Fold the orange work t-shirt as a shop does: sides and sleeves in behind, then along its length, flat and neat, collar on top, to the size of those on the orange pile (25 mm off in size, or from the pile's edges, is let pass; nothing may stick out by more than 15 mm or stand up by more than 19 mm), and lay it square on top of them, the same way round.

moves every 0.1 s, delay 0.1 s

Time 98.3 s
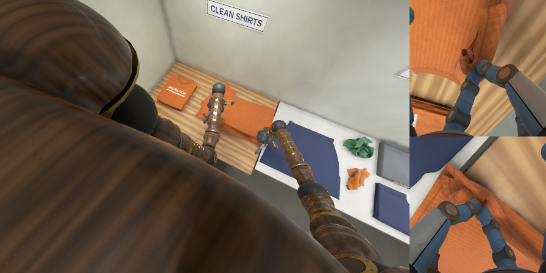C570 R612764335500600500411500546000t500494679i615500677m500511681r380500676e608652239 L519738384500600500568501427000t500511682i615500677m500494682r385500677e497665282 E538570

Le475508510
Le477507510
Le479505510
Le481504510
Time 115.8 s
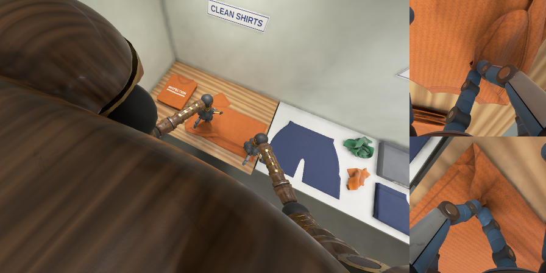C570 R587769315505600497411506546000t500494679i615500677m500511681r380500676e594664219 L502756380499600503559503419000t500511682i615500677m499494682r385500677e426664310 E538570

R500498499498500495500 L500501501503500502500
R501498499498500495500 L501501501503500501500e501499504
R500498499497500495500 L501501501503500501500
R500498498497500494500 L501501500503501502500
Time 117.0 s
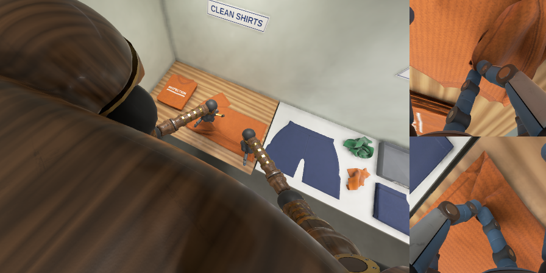C570 R589768314531594484417535543000t500494679i615500677m501511681r380500676e591663232 L503759383491598518557520420000t500511682i615500677m499494682r385500677e428664310 E538570

R501499500497500493500 L501502501505501503500
R501500499496500493500 L501501501505501503500
R501500499497500493500 L502501501504500502500
R501500499497500494500 L502502501504500502500
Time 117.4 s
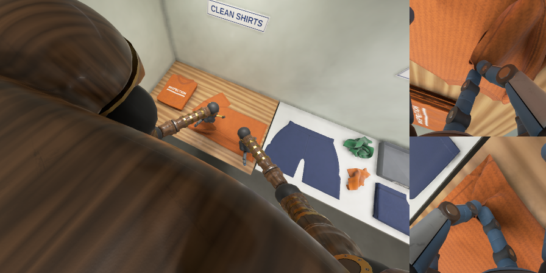C570 R589768314541589479421546541000t500495679i615500677m502511681r380500676e589662239 L503760384487596524555527421000t500511682i615500677m499494682r385500677e429665310 E538570

R500500500497500494500 L501502500504501502500
R500500499497500494500 L501501500504501502500
R501500499497500494500 L500501501504500502500e503500503
R501500500497500494500 L501501500503500502500
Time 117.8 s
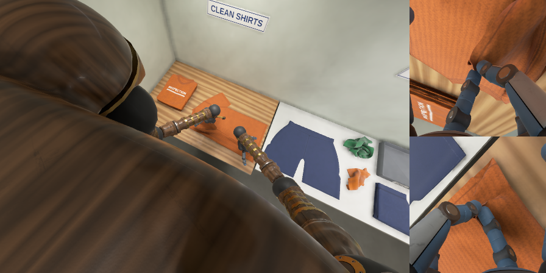C570 R589768314549583474426555539000t500495679i615500677m502511681r380500676e586660245 L504762385485594530554533423000t500511682i615500677m499494682r385500677e430665310 E538570

R501500500497500494500 L501501500503501502500
R501501499498500495500 L501501501503501502500
R501501499498500496500 L501501501503500501500
R500500499498500496500 L501500500503500501500
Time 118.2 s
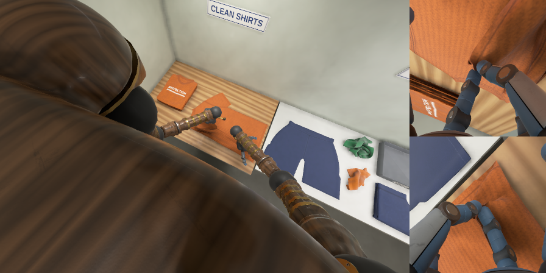C570 R590768314556578471431563536000t500495679i615500677m502511681r380500676e583659252 L504763386482592534552538424000t500511682i615500677m499494682r385500677e432665310 E538570

R500500499498500496500 L500500500503500501500
R501500499498500496500 L500501500503500501500
R501500499499500497500 L500501500502501501500
R500500499499500497500m498460470 L501500499502501501500
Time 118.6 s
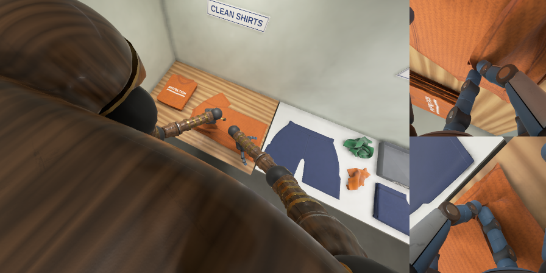C570 R590768315560573468435568534000t500495679i615500677m502511681r380500676e580657257 L504763387481590538552542426000t500511682i615500677m499494682r385500677e432666310 E538570

R501500499
L500499499501500501500
R501499498500500499500
hold
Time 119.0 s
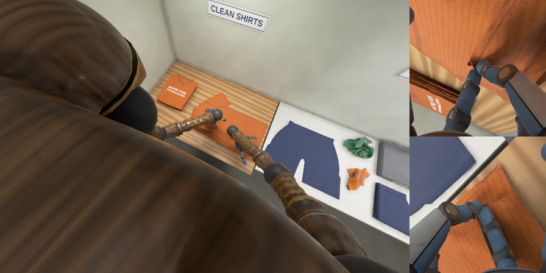C570 R591768315562571467437570533000t500495679i615500677m502511681r380500676e578657259 L504763387480590540551544426000t500511682i615500677m499494682r385500677e433666310 E538570

hold
hold
hold
hold
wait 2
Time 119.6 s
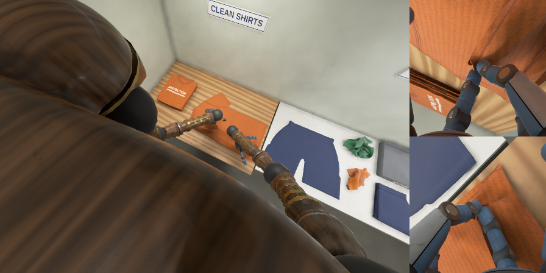C570 R590768315563571467438571533000t500495679i615500677m502511681r380500676e577657260 L504763387480589540551544426000t500511682i615500677m499494682r385500677e433666310 E538570

hold
hold
hold
hold
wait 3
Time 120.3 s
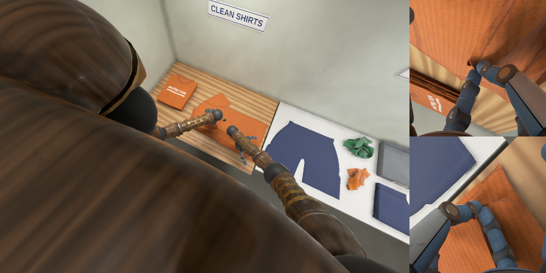C570 R590768315563571467438571533000t500495679i615500677m502511681r380500676e577657260 L504763387480589540551544426000t500511682i615500677m499494682r385500677e433666310 E538570

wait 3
L500498498499500500500
L500498498499500499500
L500498497499500499500
R500500498 L500497497498500499500
R499500498 L500496497497499499500
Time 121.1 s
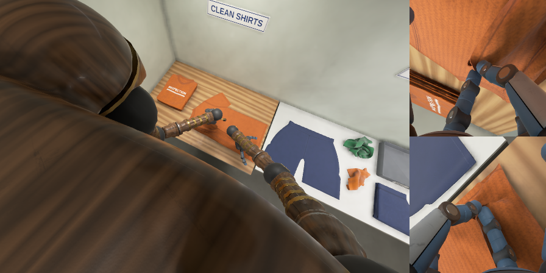C570 R590768315563571467438571533000t500495679i615500677m502511681r380500676e577657260 L504763387481590538551543425000t500511682i615500677m499494682r385500677e433666310 E538570

L500496497497499499500
L501496496497500498500
R500499499 L500496496497500498500
R499499499 L500496496497500498500
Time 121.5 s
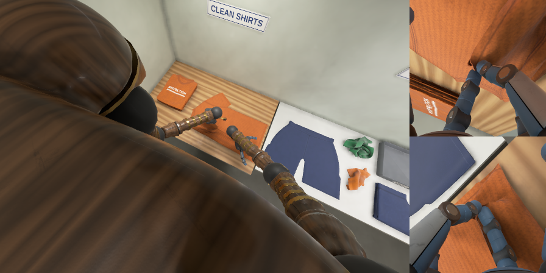C570 R590769315563571467438571533000t500495679i615500677m502511681r380500676e577657260 L505762386483592534553538424000t500511682i615500677m499494682r385500677e432666310 E538570

R499499498 L500496495497499498500
R499499498 L500495495496499498500e499499503
L500495495496500498500
R499499499 L500495496496500498500
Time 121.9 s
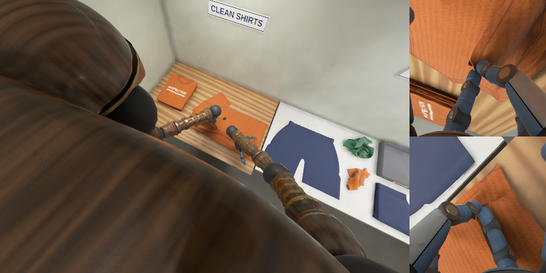C570 R590768315563571467438571533000t500495679i615500677m502511681r380500676e577657260 L505761384485595529554532422000t500511682i615500677m499494682r385500677e430665310 E538570

L500495495495499498500
R499499498 L500495495495499497500
L500496495496499497500
R499499498 L499496495496500498500
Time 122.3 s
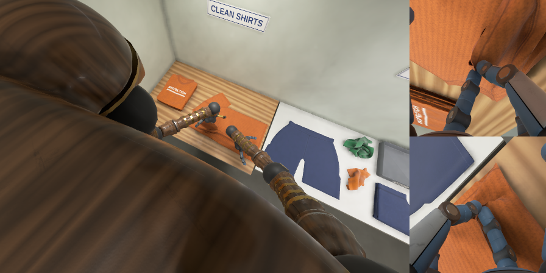C570 R589768315563571467438571533000t500495679i615500677m502511681r380500676e577657260 L505759382488597522556525421000t500511682i615500677m499494682r385500677e429665310 E538570

R499499498 L499495494495500498500
R499500498 L499495494495499498500
R499500498 L498496495496499498500
R499499499 L498497495496499497500
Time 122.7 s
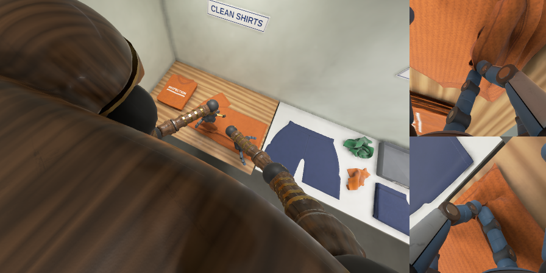C570 R589769315563571467438571533000t500495679i615500677m502511681r380500676e576657260 L505757380491598515557517420000t500511682i615500677m499494682r385500677e428665309 E538570

R499499499 L498496495496500497500
R499499498 L498496495496500498500
R499499498 L498497495496499498500
R499499499 L498497496496499498500e499499503
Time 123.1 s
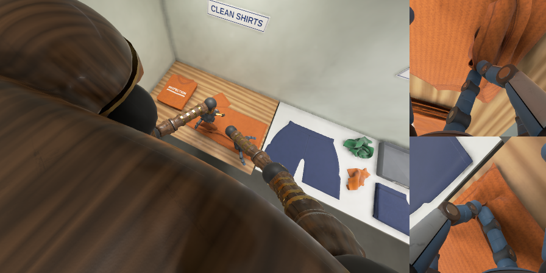C570 R588768315563571467438571533000t500495679i615500677m502511681r380500676e576657260 L504756378495599509558510419000t500511682i615500677m499494682r385500677e427664309 E538570

L499497496497500498500
R499500498 L499497496497500499500
L498497495497500499500
L499498495497500498500
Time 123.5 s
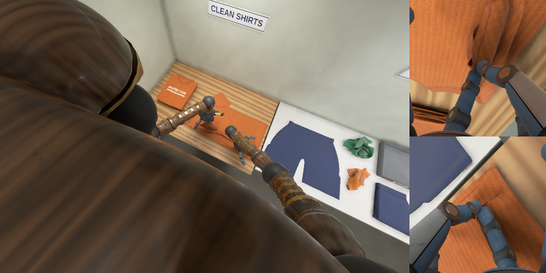C570 R588769315563571467438571533000t500495679i615500677m502511681r380500676e576657260 L503755377498600504559505419000t500511682i615500677m499494682r385500677e426664309 E538570

L499498497
R499499499 L499498497498499499500
L499498497
hold
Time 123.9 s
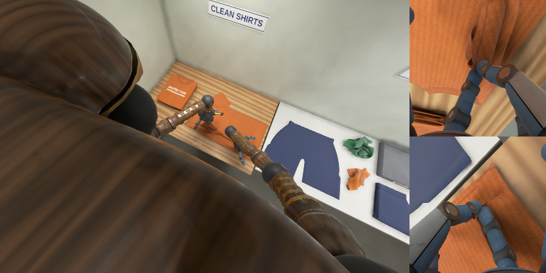C570 R587769315563571467438571533000t500495679i615500677m502511681r380500676e576657260 L503755376500600501560501420000t500511682i615500677m499494682r385500677e425664309 E538570

hold
hold
R500498497500500501500 L499497497
R500498496501500502500 L498495496
R500498496501500502500 L498494496
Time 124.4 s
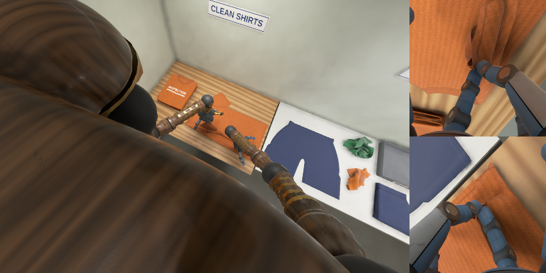C570 R587768314562571467437571533000t500495679i615500677m502511681r380500676e576657260 L503754375500600500560500420000t500511682i615500677m499494682r385500677e425664308 E538570

R499497496501500502500 L498493495
R500497495501500502500 L497492495500499500500
R500498495501500502500 L497492495
R499497495501500502500 L497492494499499500500
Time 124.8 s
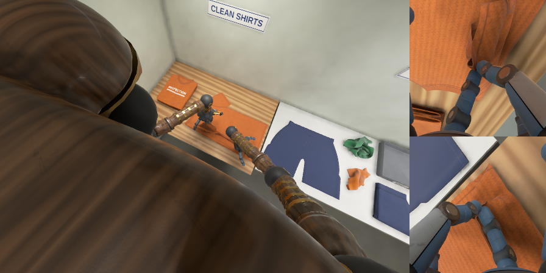C570 R587768313560573468435568534000t500495679i615500677m502511681r380500676e579658255 L501752374500600500560500420000t500511682i615500677m499494682r385500677e422663308 E538570

R499497494502500503500 L496491493
R500497493502500503500 L496490493500499500500
R499497493502500503500 L496490492e492497500
R499496493502500503500 L496490492500499500500e492497500
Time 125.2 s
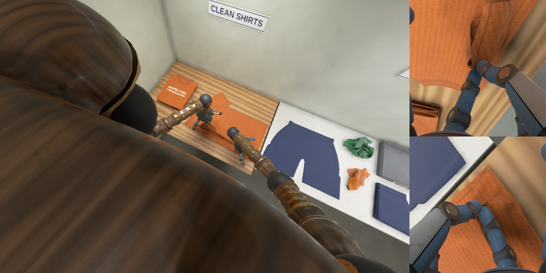C570 R586767311557577470432564536000t500495679i615500677m502511681r380500676e582660249 L500748372500600500561500421000t500511682i615500677m499494682r385500677e419663307 E538570

R499496493502500504500 L495490492500498500500e493497499
R499497493502500504500 L495490491
R499497493502500504500 L495491490500499500500
R499496492502500504500 L494491489500499500500
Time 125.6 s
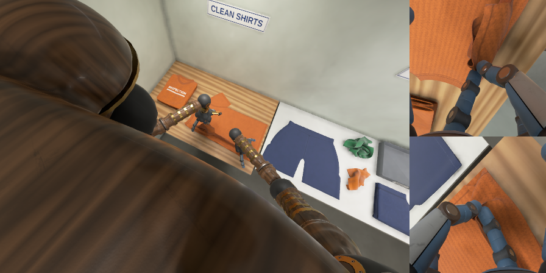C570 R585766309552581473428559538000t500495679i615500677m502511681r380500676e585662242 L498744369500600500563500422000t500511682i615500677m499494682r385500677e415661306 E538570

R499496491502500504500 L493491488
R498497491502500504500 L493492486499499500500
R498497492502500505500 L493492486499498500500
R498497492502500505500 L492493486e489495497
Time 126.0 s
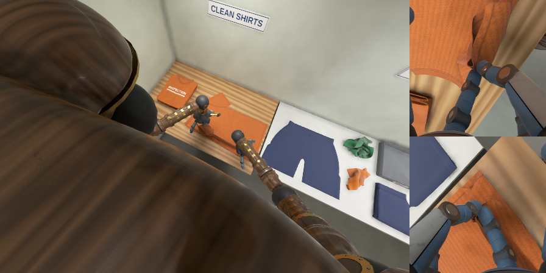C570 R584764306547585476425553539000t500495679i615500677m502511681r380500676e586664234 L495741364500600500564500423000t500511682i615500677m499494682r385500677e410659304 E538570

R498498491502500505500 L492494484500499500500e487494497
R498498490503501505500 L492496484500498500500e488495495
R498498490503501505500 L492497484e489495494
R498499491502500505500 L491497483499498500500e489495494
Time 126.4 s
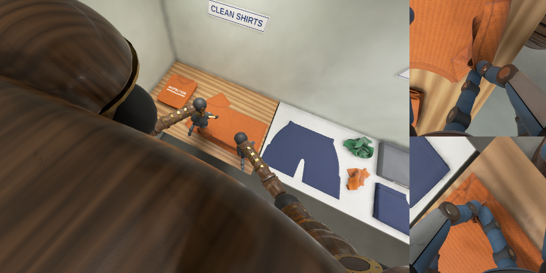C570 R583764303540589479421545541000t500495679i615500677m502511681r380500676e589665226 L491738358500600500566500425000t500511682i615500677m499494682r385500677e404657301 E538570

R498500491502500505500 L491499483
R498500491502500505500 L492500484500499500500
R498500491503500505500 L491501484500499500500
R498500491503500506500 L491502484500498500500
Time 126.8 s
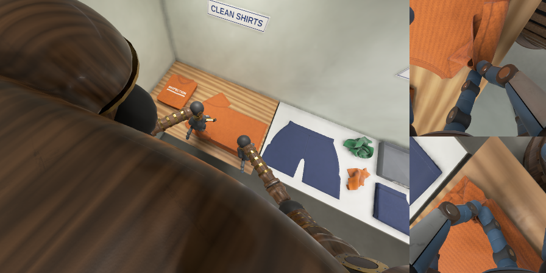C570 R582764300533593483418538543000t500495679i615500677m502511681r380500676e592664220 L487738351500600500568500426000t500511682i615500677m499494682r385500677e398654298 E538570

R498501491502500506500 L492503484500498501500e491494495
R498502491502500505500 L492504484
R498502491503500505500 L492505485499499500500
R498502491502501506500 L492506486499498500500
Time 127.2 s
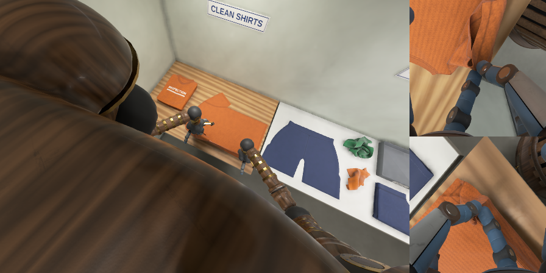C570 R580765297526596487415529544000t500495679i615500677m502511681r380500676e596663214 L484740345500600500569500428000t500511682i615500677m498494682r385500677e394651295 E538570

R498502492502501505500 L493506486
R498502493502500505500 L493506487500499500500
R497503492502500505500 L493506487500498500500e492495495
R498503492502500505500 L493507488
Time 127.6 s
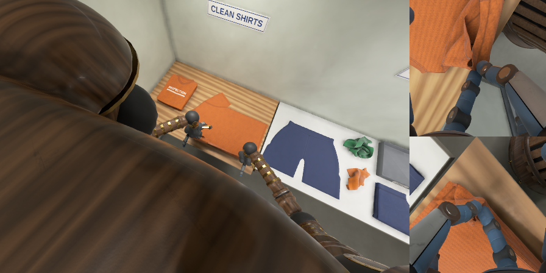C570 R579766294519598490413521545000t500495679i615500677m502511681r380500676e600662209 L480743339500600500571500430000t500511682i615500677m498494682r385500677e391649291 E538570

R498503493502500504500 L494507489500499500500
R498503494502500504500 L495507489
R498502494502500504500 L495506489500499500500
R499502494502500504500 L494506490500499500500
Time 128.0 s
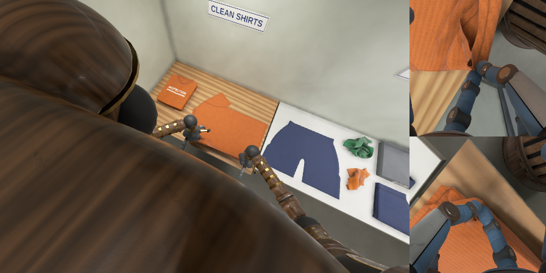C570 R578767292513599493412514546000t500495679i615500677m502511681r380500676e603660205 L478746335500600500572500431000t500511682i615500677m498494682r385500677e388648289 E538570

R498502494502500504500e503498489 L494507491500499500500
R498502495502500504500 L495506492500499500500
R498502495502500504500 L496505491500499500500e497497498
R499502495502500503500 L497505492e497497499
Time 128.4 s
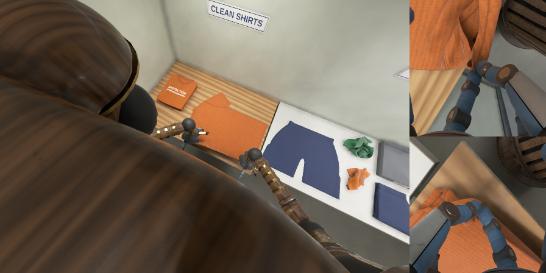C570 R577768290507600496412508546000t500495679i615500677m502511681r380500676e604659201 L475749331500600500574500432000t500511682i615500677m498494682r385500677e387647287 E538570

R499502496501500503500 L497505493500499499500e498498498
R499502496501500503500 L497505494
R499501496 L497504494500499500500
R499501497501500502500 L497503495
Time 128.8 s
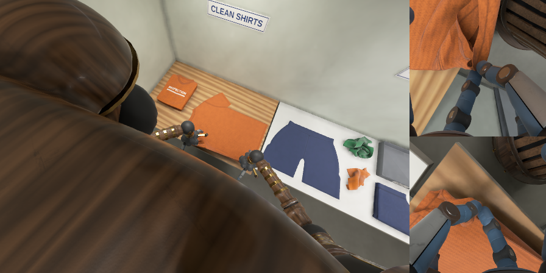C570 R576770288502600499411503546000t500495679i615500677m502511681r380500676e606658199 L474752328500600500574499433000t500511682i615500677m498494682r385500677e386646286 E538570

R499501497501500502500 L497502496
L498501497
hold
hold
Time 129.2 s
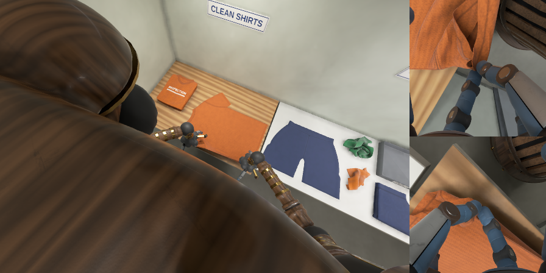C570 R576770288500600500411500546000t500495679i615500677m502510681r380500676e606658198 L473753327500600500575500434000t500511682i615500677m498494682r385500677e385645285 E538570

L500500499
hold
R500499500 L501498500
R500499501 L502497502
R501499501 L502497502
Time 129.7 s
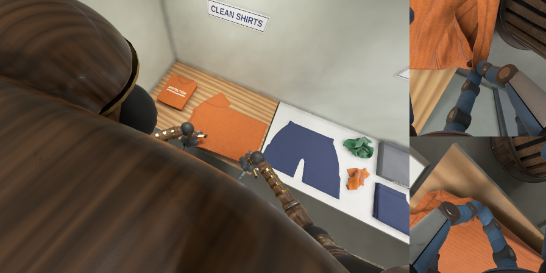C570 R576770288500600500411500546000t500495679i615500677m502510681r380500676e606658198 L473753327500600500575500434000t500511682i615500677m498494682r385500677e386646285 E538570

R501499501 L502496503
R501498501 L502496503501501500500
R501498501 L503496503
R501498502 L503496504500501500500
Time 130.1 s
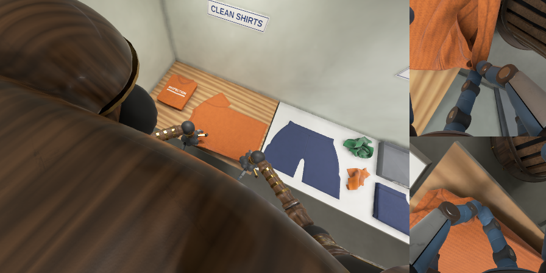C570 R576770289500600500411500546000t500495679i615500677m502510681r380500676e606658198 L474751329500600500574500433000t500511682i615500677m498494682r385500677e386646285 E538570

R501498502 L503495504e501501507
R501498502 L503495504
R501498502 L503495505500501500500
R501498502 L504495505
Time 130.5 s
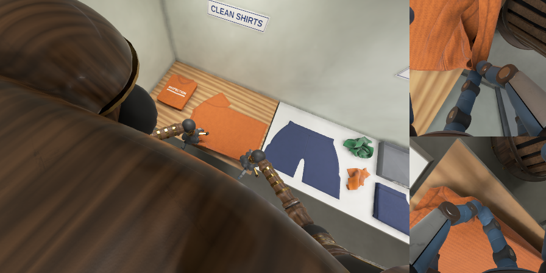C570 R577769290500600500411500546000t500495679i615500677m502510681r380500676e606658199 L476749331500600500574500433000t500511682i615500677m498494682r385500677e387647287 E538570

R501498502 L505495505
R501498503 L504495506500501500500
R502498503 L504495506
R502498503 L504494507
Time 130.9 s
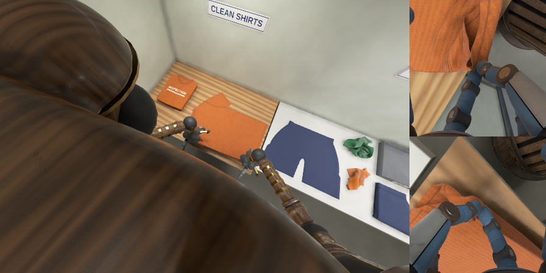C570 R577768292500600500411500546000t500495679i615500677m502510681r380500676e606658200 L477747334500600500573500431000t500511682i615500677m498494682r385500677e388648289 E538570

R502497503 L505494507500501500500
R502497503 L505495507
R502498503 L505495508501501500500e504502508
R501498503 L505495508
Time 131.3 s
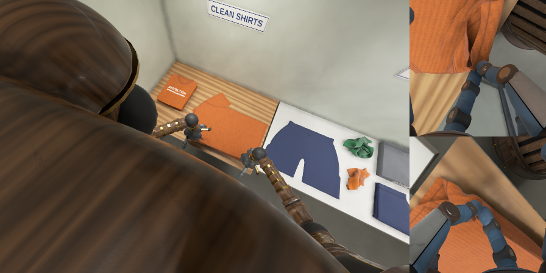C570 R578767293500600500411500546000t500495679i615500677m502510681r380500676e606658201 L480745338500600500572500431000t500511682i615500677m498494682r385500677e390649290 E538570

R502497503 L505495508500501500500
R502497504 L505495509500502500500
R502498504501500500500 L506495509
R502498504 L506496509
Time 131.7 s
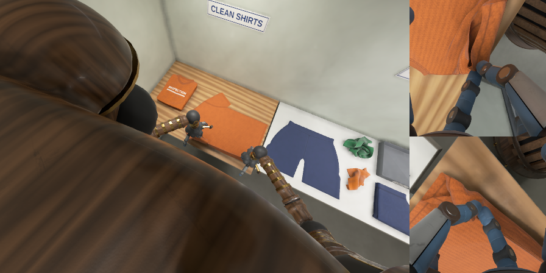C570 R579766295500600500411500546000t500495679i615500677m502510681r380500676e606658202 L482743342500600500570500429000t500511682i615500677m498494682r385500677e393651293 E538570

R503498504e497502502 L506496509500501500500
R502498504 L506496510
R502498504 L507497510500501500500e508504509
R502498504 L506498511500502500500
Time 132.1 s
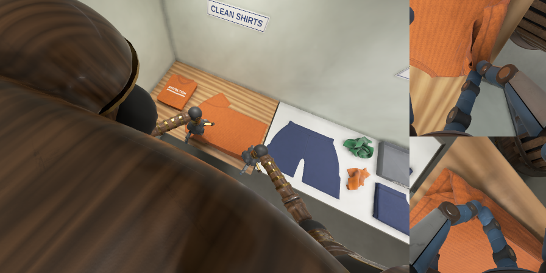C570 R580766298500600500411500546000t500495679i615500677m502510681r380500676e605659203 L485742347500600500570500428000t500511682i615500677m498494682r385500677e396653295 E538570

R502498504 L506499511
R502498504 L506499511501501500500
R503498504 L507500510
R503499504 L506501510501501500500
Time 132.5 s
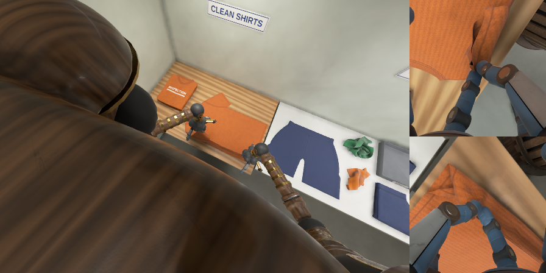C570 R581765300500600500411500546000t500495679i615500677m502510681r380500676e605659204 L488742352500600500568500427000t500511682i615500677m498494682r385500677e400655298 E538570

R502499505 L506501510500502500500
R502499505 L506501511e509504508
R503499504 L506502510501501500500e508504508
R503499504 L506503510501501500500e509504506
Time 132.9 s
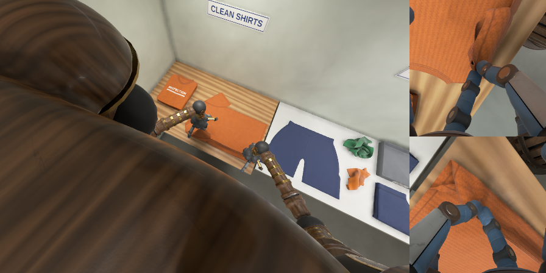C570 R582765302500600500411500546000t500495679i615500677m502510681r380500676e604659206 L491743357500600500567500425000t500511682i615500677m498494682r385500677e404657300 E538570

R502500504 L506503510500501500500
R502500504 L505503510500501500500
R503500505 L505504509501502499500
R503500505 L505504509
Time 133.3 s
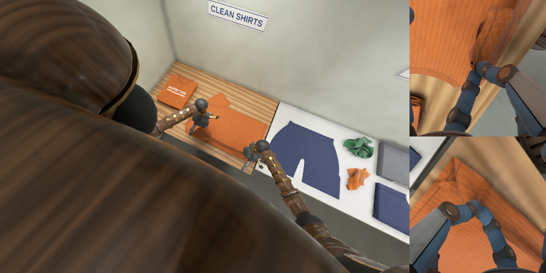C570 R583765305500600500411500546000t500495679i615500677m502510681r380500676e604660208 L493744362500600500565500424000t500511682i615500677m498494682r385500677e409659303 E538570

R502501504 L505504509501501500500
R502501503 L505505508
R502501503 L505505508500501500500
R501501504 L504505508500501500500e509503507
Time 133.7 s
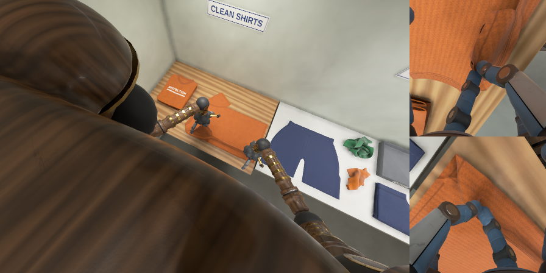C570 R585766307500600500411500546000t500495679i615500677m502510681r380500676e603660210 L496747366500600500564500423000t500511682i615500677m498494682r385500677e413661304 E538570

R501501504 L504505507
R502501503 L504505507501501500500
R502501502 L504505507501502500500
R502501502 L503505505
